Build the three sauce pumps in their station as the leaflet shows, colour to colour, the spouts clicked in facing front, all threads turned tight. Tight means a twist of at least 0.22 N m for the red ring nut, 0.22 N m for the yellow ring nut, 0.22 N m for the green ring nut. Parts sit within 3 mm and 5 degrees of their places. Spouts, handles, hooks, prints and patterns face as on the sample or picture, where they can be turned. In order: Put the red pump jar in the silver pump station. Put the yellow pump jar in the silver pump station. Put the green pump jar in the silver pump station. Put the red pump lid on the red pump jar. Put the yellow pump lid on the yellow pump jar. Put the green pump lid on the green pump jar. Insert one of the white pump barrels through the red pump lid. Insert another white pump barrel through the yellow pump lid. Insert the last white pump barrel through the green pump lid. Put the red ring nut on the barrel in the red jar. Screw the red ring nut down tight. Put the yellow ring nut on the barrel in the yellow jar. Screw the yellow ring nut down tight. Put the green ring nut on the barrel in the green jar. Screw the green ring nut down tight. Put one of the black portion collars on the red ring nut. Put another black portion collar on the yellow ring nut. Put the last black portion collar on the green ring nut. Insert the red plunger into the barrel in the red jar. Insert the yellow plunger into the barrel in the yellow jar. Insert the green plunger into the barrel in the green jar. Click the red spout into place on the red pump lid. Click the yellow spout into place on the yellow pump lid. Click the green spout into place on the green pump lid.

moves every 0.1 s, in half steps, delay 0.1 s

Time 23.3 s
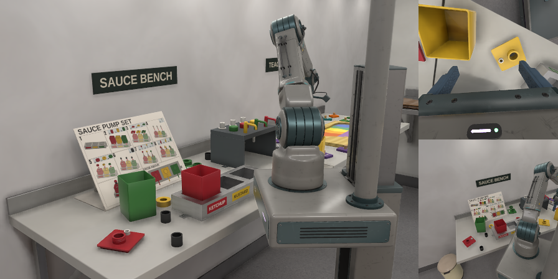C514 R598595667494600501475500403109e565493596

R574506562499520492500
R557512548500516494500
R540516533500512496500
R523516520
hold
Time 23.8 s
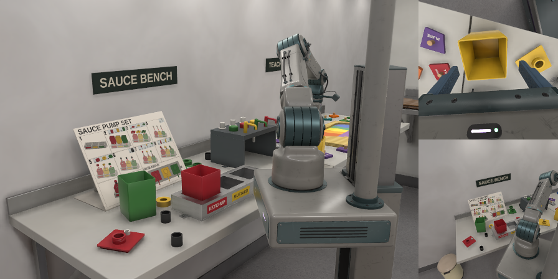C514 R613598680500600500461500408109e573508607

hold
hold
hold
R498518502
R498538502
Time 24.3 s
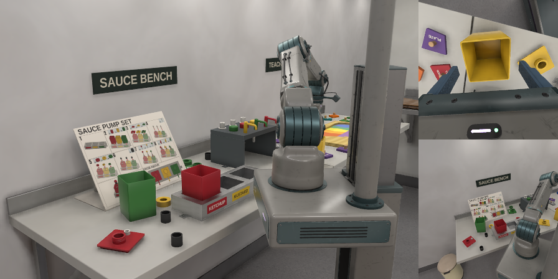C514 R614600681500600500461500408109e573511608

R498554502
R500556502
R500550500
R500538500
R500522500
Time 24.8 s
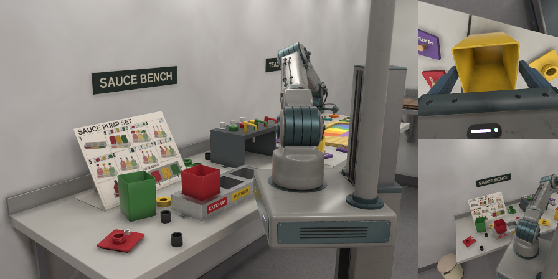C514 R614613681500600500461500408109e574517611

hold
hold
R500498500500500500482
hold
hold
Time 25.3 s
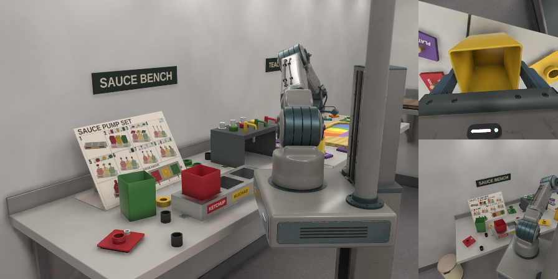C514 R614614681500600500461500408095e575517611

hold
R498496498
R489482491500496498494
R475464480500492498500
R453450460500482500500
R434448443500474502500e451418454
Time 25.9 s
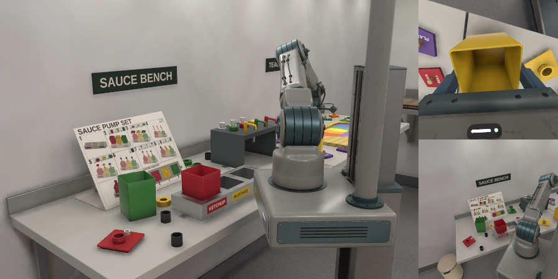C514 R610609678501600500464501407095e572513609

R421452432500470500500e446414446
R417458430500470500500
R415464427498470500500
R417470426498468500500
R413474425500468500500
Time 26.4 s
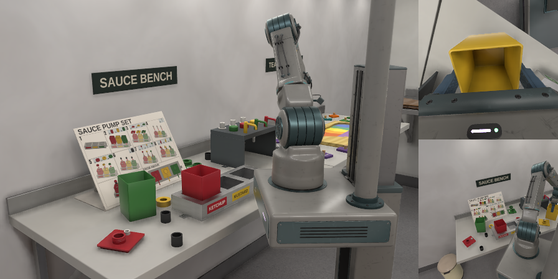C514 R588598659500600501494501400095e558489592

R413478425500470502500
R413482425498470502500
R413484427498470500500
R413484427498470500500
R411484425500470500500
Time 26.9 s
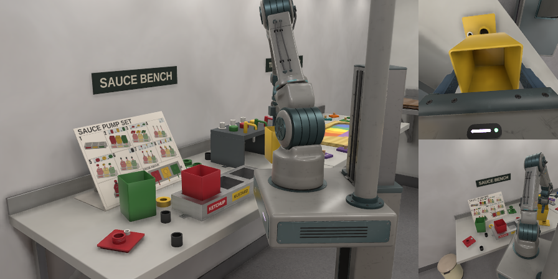C514 R565593640500600500521500402095e552476574

R413484425500470500500
R413486425500470500500
R413488425498470500500
R413490425498470500500
R411494427500470502500
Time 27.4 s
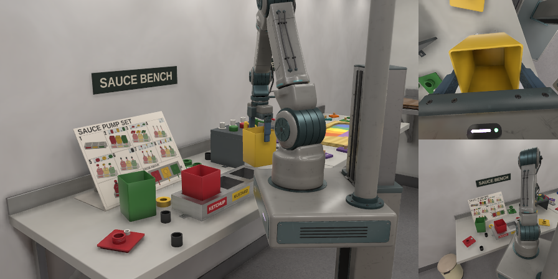C514 R545590622500600500544500410095e549469561

R413500427500468502500
R413506425500468500500
R415510427498470500500
R421512434500472500500
R434516443500476500500
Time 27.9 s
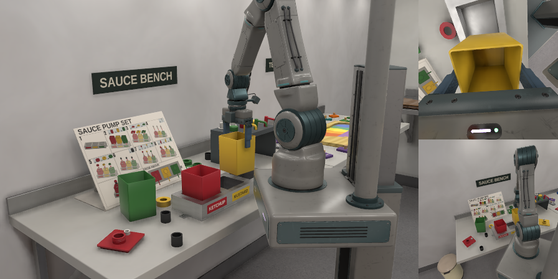C514 R522591603500600500567500426095e547466550

R453522458500484500500
R470524474498490502500
R485516489
R496504498500498500500
hold
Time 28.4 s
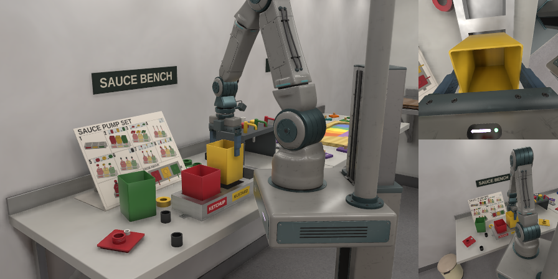C514 R513596595500600500575500434095e542467549

R500498500
R500500500
R500508500
R502516500
R502518500498500500500
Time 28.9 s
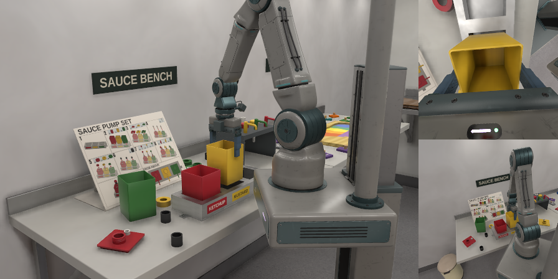C514 R513597595500600500575500434095e542467550

R500516500
R500518500
R500524500
R500534500
R500540500
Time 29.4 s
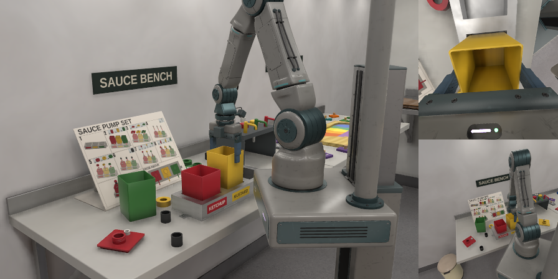C514 R513604595500600499575500434095e537470555

R500536500
R500528500
R500520500
R500516500
hold
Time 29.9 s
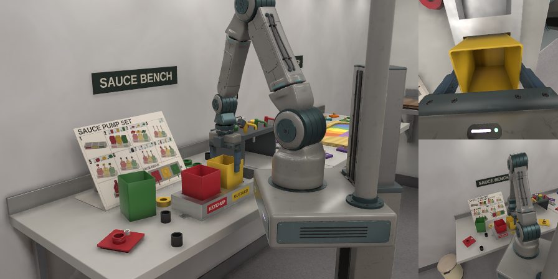C514 R513611595500600499575500434095e534473561

hold
hold
R500500500500500500514
hold
hold
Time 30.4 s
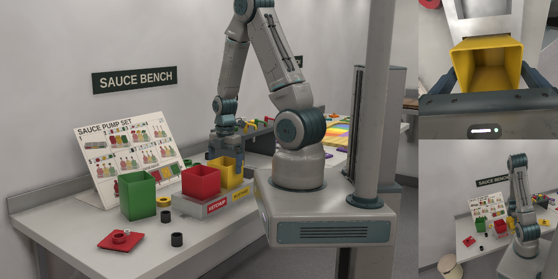C514 R513612595500600499575500434109e533474562

hold
R500494500
R500482500
R500464500
R500448500
R483444487500502500500
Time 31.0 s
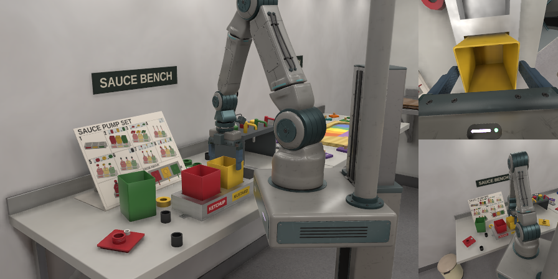C514 R513607595500600500575500434109e535472559

R453450462500508500500
R426466440500512500500
R413482431500512500500
R409492433500514500500
R404494439500514500500
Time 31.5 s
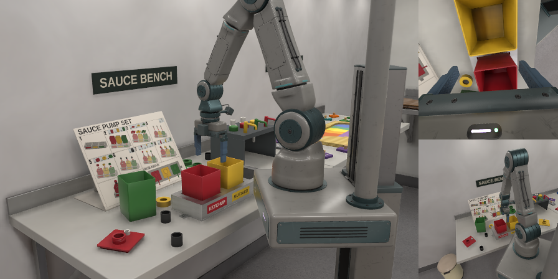C514 R496597581500600500568500427109e535468545

R400496444500512500500e454512476
R397496450500512500500e447516478
R393496456500512502500
R393496462498512502500
R392496468498512502500
